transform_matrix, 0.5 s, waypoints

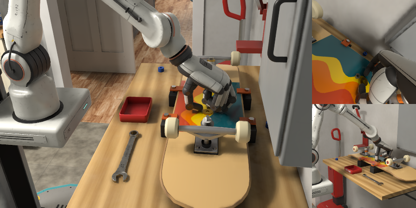R 645 -52 54, -1 1 -100, 100 -1 -1, 17, tips 25 38 155, 25 91 156, 9 63 91, -14 61 81, -31 59 73. Base. Camera 647 -902 573, -16 85 -50, 99 16 -4
matrix: 0.012 1.000 -0.006 0.645 1.000 -0.012 0.005 -0.052 0.005 -0.006 -1.000 0.054; gripper: 0.017; thumb: 0.025 0.038 0.155; index: 0.025 0.091 0.156; middle: 0.009 0.063 0.091; ring: -0.014 0.061 0.081; little: -0.031 0.059 0.073
base: 0.000 0.000 0.000

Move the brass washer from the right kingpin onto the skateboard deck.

matrix: 0.012 1.000 -0.006 0.644 1.000 -0.012 0.005 -0.052 0.005 -0.006 -1.000 0.069; gripper: 0.021; thumb: 0.024 0.038 0.155; index: 0.023 0.099 0.157; middle: 0.008 0.062 0.104; ring: -0.014 0.058 0.093; little: -0.030 0.056 0.084
